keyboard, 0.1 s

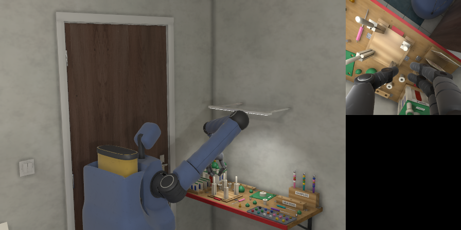R 294 896 2966, 4 100 8, -95 1 33, 25, tips 0 -23 176, 15 26 178, -15 22 177. Base. Camera 1049, 0 16 99, 100 1 0

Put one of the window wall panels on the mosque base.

> a19 f1 w5 q7
